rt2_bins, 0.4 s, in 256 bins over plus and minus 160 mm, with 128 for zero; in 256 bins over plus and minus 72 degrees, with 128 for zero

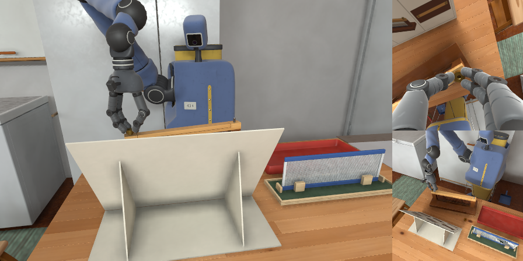R 680 -227 1045, -1 -1 -100, -30 -95 1, 13, tips 0 -18 176, 15 16 177, -15 19 178. Base. Camera 1411 -6 1283, -94 -1 -33, -1 100 -2

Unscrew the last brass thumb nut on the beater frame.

0 127 128 128 129 128 203 254 128 128 128 128 128 128 128 128 128 128 128 128
